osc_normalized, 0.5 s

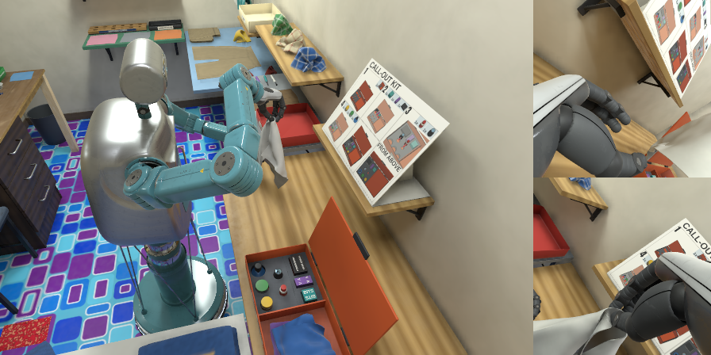R 461 -55 445, 15 7 -99, 90 41 17, 0, tips 13 45 122, 20 56 125, 4 56 124. L 481 60 181, -15 -98 11, -98 16 8, 39, tips 15 -20 124, 21 -74 125, 4 -74 125. Base. Camera 234 -949 1012, 17 73 -66, 97 -23 0

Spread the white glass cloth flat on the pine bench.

[0.000, 0.000, 0.000, 0.000, 0.000, 0.000, 0.99, 0.000, 0.000, 0.000, 0.000, 0.000, 0.000, 0.000, 0.000, 0.000, -0.037, -0.238, -0.188, -0.255, 0.213, 0.379, 0.24, -0.001, -0.003, 0.001, 0.000, 0.009, 0.000, 0.000, 0.007, 0.000, 0.000, 0.000, 0.000]
